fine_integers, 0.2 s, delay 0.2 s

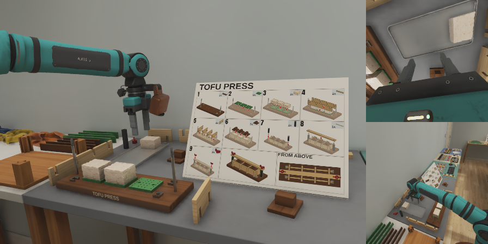R 750 -47 960, 0 -1 -100, 97 24 0, 63. Base. Camera 126 -773 1185, 75 63 -22, 63 -77 -7
74956,-4741,95976,19320,24717,-108,6328,0,0,0

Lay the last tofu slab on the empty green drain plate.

83205,655,94011,19083,24941,-25,6328,2,-9,1
